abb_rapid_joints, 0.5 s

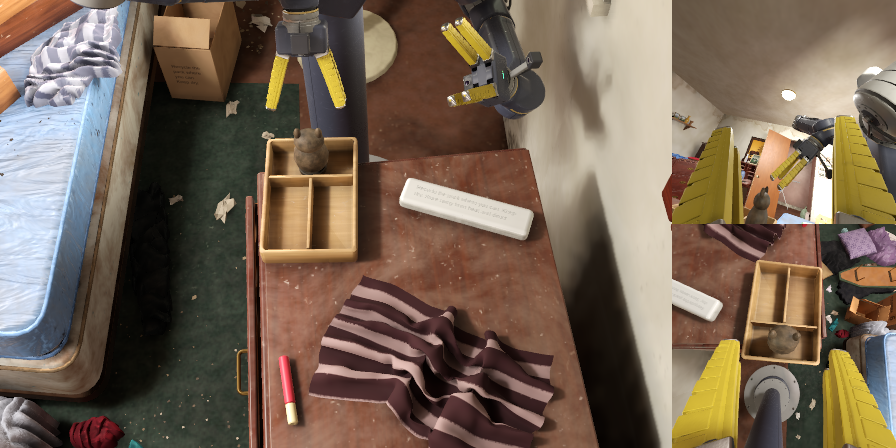R joints 109 -9 -101 138 -148 101 -86, 330 131 1076, 49 24 -84, 44 -90 0, 100. L joints -40 1 46 135 -36 79 -90, 180 358 1150, 51 -43 75, -83 -46 30, 110. Camera 1120 672 2255, -43 -27 -86, -45 89 -6
T_ROB_R: MoveAbsJ [109.4,-8.8,-101.3,137.8,-147.6,101.5,-85.6], vmax, fine, tool0;
T_ROB_R: g_MoveTo 100.4;
T_ROB_L: MoveAbsJ [-39.6,1.2,46.2,135.0,-36.4,79.1,-90.3], vmax, fine, tool0;
T_ROB_L: g_MoveTo 110.1;

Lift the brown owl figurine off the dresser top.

T_ROB_R: MoveAbsJ [104.0,-8.9,-108.7,132.4,-153.8,97.1,-87.3], vmax, fine, tool0;
T_ROB_R: g_MoveTo 83.8;
